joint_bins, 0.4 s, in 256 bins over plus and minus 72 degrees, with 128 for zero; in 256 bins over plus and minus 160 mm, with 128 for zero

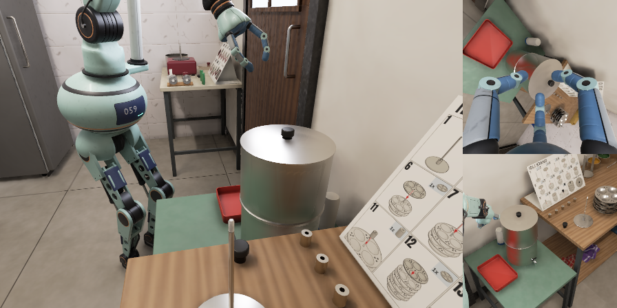R joints 1 17 109 2 10 31, 595 -4 1056, 60 0 -80, 67 -54 51, 45, tips 0 -31 147, 26 15 147, -26 15 146. Torso joints 291. Base. Camera 927 -718 1179, -44 77 -46, 87 49 0

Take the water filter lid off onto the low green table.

127 128 128 124 128 132 81 128 128 128 128 128 128 128 128 128 128 133 137 125
